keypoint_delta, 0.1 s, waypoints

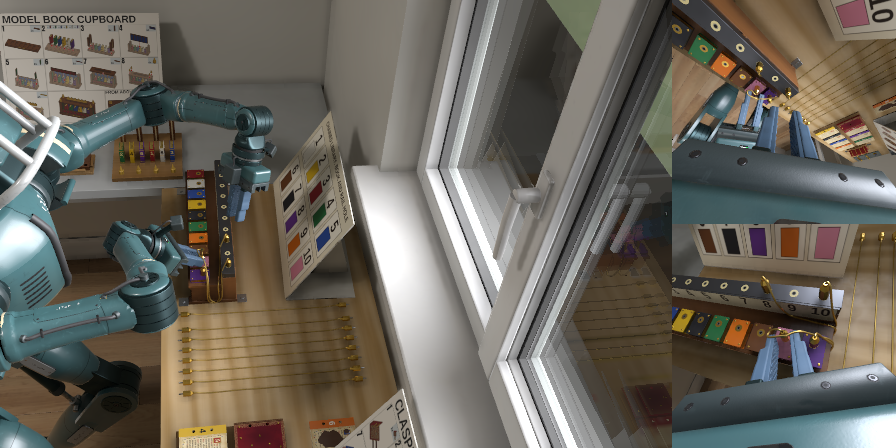R -206 1257 1166, 62 66 43, 56 1 -83, 17. L -119 1139 1194, -15 93 -35, 70 -14 -70, 16. Base. Camera 1349, 6 69 72, 100 -8 0

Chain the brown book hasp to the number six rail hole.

R481476481500501499500501499 L510494461551513538557517554 B500500500
